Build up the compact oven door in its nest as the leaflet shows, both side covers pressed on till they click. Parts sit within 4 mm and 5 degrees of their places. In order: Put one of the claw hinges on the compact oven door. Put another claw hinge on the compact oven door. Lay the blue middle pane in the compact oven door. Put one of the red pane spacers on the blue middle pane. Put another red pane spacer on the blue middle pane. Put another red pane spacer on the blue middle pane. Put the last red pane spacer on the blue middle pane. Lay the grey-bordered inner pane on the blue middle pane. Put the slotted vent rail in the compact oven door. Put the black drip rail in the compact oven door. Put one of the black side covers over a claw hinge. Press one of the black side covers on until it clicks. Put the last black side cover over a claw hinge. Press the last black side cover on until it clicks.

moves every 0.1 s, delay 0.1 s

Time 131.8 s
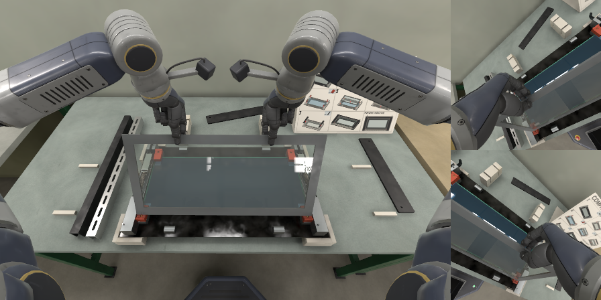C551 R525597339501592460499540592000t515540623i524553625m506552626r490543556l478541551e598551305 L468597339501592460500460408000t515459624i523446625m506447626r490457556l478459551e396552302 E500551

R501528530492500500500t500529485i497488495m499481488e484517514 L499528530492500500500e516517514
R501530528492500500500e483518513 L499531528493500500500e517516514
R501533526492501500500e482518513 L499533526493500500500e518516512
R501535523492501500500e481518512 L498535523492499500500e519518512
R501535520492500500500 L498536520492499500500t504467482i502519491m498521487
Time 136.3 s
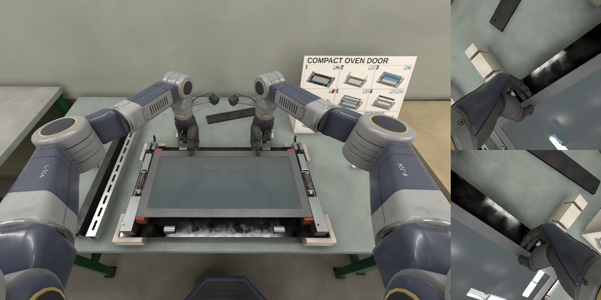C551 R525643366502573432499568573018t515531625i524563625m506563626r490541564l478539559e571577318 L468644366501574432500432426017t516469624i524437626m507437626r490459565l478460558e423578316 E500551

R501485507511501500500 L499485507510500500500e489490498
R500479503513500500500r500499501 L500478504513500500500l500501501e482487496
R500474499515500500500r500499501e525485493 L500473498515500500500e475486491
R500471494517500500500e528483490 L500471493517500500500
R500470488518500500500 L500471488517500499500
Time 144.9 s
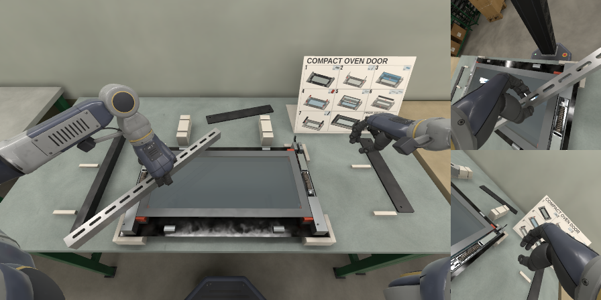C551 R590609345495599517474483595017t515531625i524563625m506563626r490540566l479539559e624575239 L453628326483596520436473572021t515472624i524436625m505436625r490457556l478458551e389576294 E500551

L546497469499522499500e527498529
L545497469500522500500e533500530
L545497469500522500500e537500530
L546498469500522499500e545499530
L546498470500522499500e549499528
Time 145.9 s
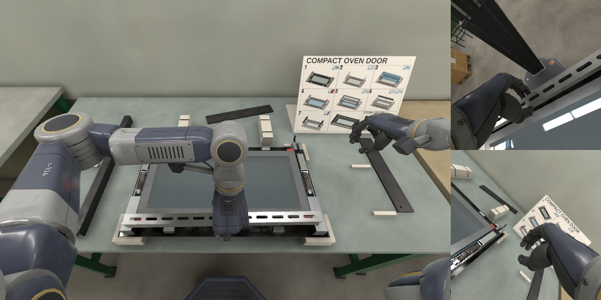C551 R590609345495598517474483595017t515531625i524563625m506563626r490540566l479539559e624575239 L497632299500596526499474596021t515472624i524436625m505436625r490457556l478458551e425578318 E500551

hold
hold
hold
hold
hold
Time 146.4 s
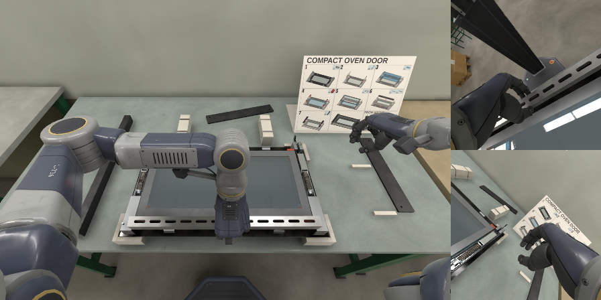C551 R590609345495598517474483595017t515531625i524563625m506563626r490540566l479539559e624574239 L497634299500597526499474597021t515472624i524436625m505436625r490457556l478458551e425579317 E500551

hold
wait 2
L499499499
L498500499498500500500
L497501499497500500500
L497502499498500500500
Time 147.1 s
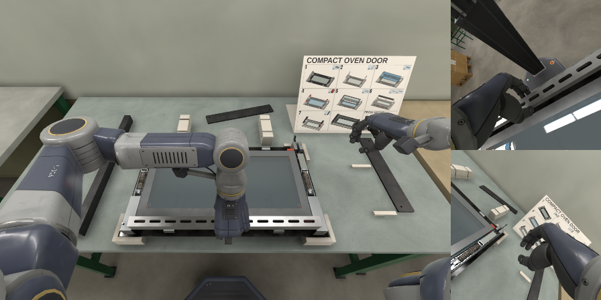C551 R590609345495598517474483595017t515531625i524563625m506563626r490540566l479539559e624575239 L497635300500597524499476597021t515472624i524436625m505436625r490457556l478458551e425579317 E500551

L497504498499500500500
L498505498499500500500
L499504499
L499504499
L499505499
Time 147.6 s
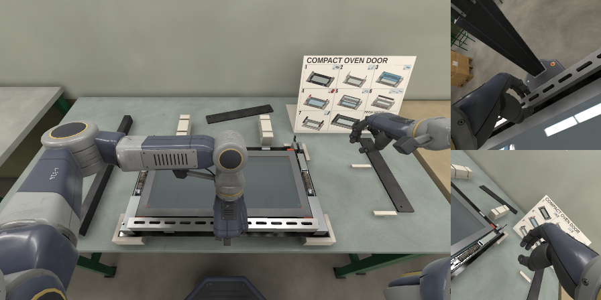C551 R590609345495598517474483595017t515531625i524563625m506563626r490540566l479539559e624575239 L496637299500597522499478597021t515472624i524436625m505436625r490457556l478458551e424581316 E500551

L499505499
L498504499
L498504499
L499505499
L499505499
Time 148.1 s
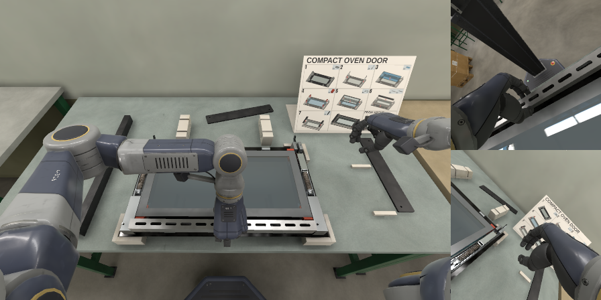C551 R590609345495598517474483595017t515531625i524563625m506563626r490540566l479539559e624574239 L496641299500597522499478597021t514472624i524436625m505436625r490457556l478458551e424583316 E500551

L498504499
L498504499
L499505499
L499505499
hold
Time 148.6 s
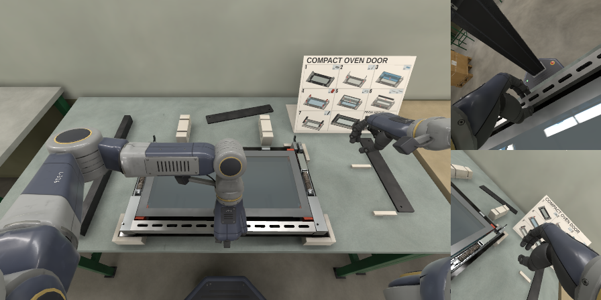C551 R590609345495598517474483595017t515531625i524563625m506563626r490540566l479539559e624574239 L496644299500597522499478597021t514472624i523436625m505436625r490457556l478458551e424584315 E500551

Lt503474491i498516495m501514494
hold
hold
Lt502481494i498511496m499509496
L498497499t500494499i499503499m499503499
L498489498t500501500i500499500m499499500e501492502
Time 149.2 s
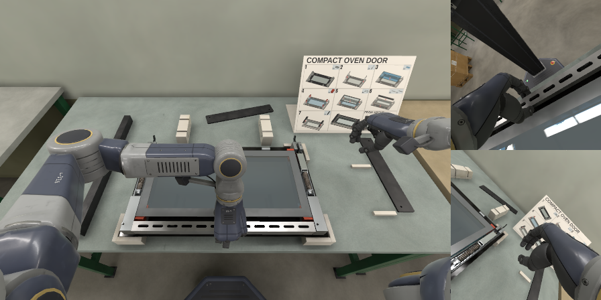C551 R590609345495598517474483595017t515531625i524563625m506563626r490540566l479539559e624574239 L496644299500597522499478597021t515472624i523436626m507436625r490457556l478458551e424585315 E500551

L498479499t500502500i500498500m500498500e500486504
L497468500500498500500t500503500i500497500m500497500
L495463502500493500500t500506500i500493500m500493500r500501502l500501501
L487475507500483500500t500512500i500487500m500487500r500502504l501502503
L479492511500474500500r500504505l501502505e467498487
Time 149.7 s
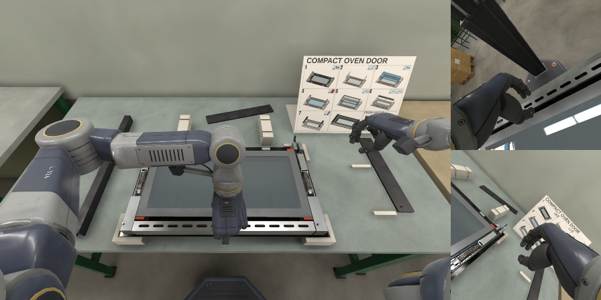C551 R590609345495598517474483595017t515531625i524563625m506563626r490540566l479539559e624575239 L495632300499597522494478597029t515476624i523432626m507432626r490457556l478459551e422579316 E500551

L476501513500470500500r500502506e463500483
L476502514500470500500m499498500
L476502514500469501500r500499503l500500502
L476502513500469501500r500500502
L476502514500470500500r500500502l500500502e469500475
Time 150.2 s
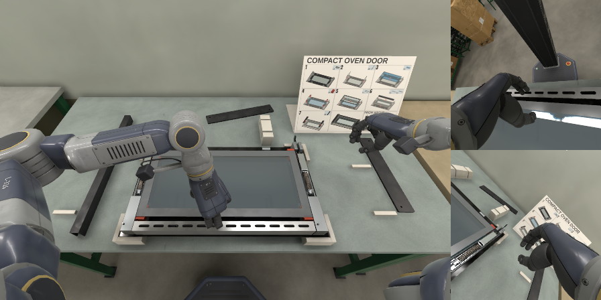C551 R590609345495598517474483595017t515531625i524563625m506563626r490540566l479539559e624575239 L482630308486597517440478577050t515486624i523421626m506421626r490460564l479461557e400580304 E500551

L476502514501470500500r500500502l500500502e472500474
L476502514501470501500e475502474
L476502514500470500500e478502474
L476501514500469500500
L476501514500469501500
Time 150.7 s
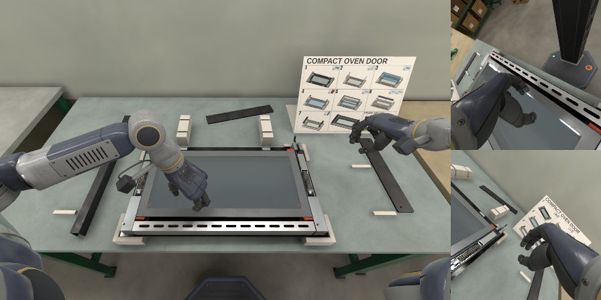C551 R590609345495598517474483595017t515531625i524563625m506563626r490540566l479539559e624575239 L470632315479597508410477537050t515486624i523421626m506421626r490460566l478461559e389581292 E500551

L476501514500470501500
L475502514501470500500e485498475
L475502514501470500500e487498476
L475502514500470501500
L475502514500470501500
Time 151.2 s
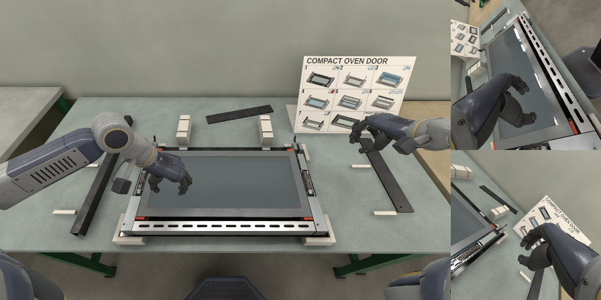C551 R590609345495598517474483595017t515531625i524563625m506563626r490540566l479539559e624575239 L456633322477597495405476481050t515486624i523421626m506421626r490460566l478461559e380581278 E500551

L475501514501469500500
L475500514500469500500e494499485
L475500514500470501500e495497489
L475500514500470501500e496498490
L475499514500470500500e497499491
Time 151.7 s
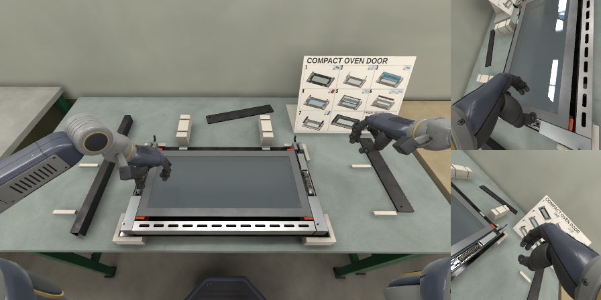C551 R590609345495598517474483595017t515531625i524563625m506563626r490540566l479539559e624575239 L443633330483597483431476432050t515486624i523421626m506421626r490460566l478461559e376581269 E500551

L475498514500469500500
L475498513500469500500
L475497513500470500500
L474497513500470500500
L474497514500469500500e500497503
